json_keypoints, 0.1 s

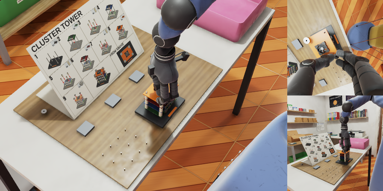R 508 -15 146, 1 0 -100, -99 16 -1, 3, tips 0 -13 176, 15 12 178, -15 13 178. Camera -79 463 1088, 51 -35 -78, -57 -82 0
{"arm": {"points": [506.3, -15.6, 265.6, 519.2, -17.3, 145.8, 496.2, -13.5, 145.5], "thumb": [0.0, -13.5, 176.1], "index": [15.2, 12.2, 178.1], "middle": [-15.2, 12.6, 177.9]}}

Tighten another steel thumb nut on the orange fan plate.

{"arm": {"points": [506.6, -15.1, 265.5, 519.0, -11.5, 145.7, 496.4, -17.1, 145.4], "index": [15.2, 12.3, 178.8], "middle": [-15.2, 12.7, 177.9]}}
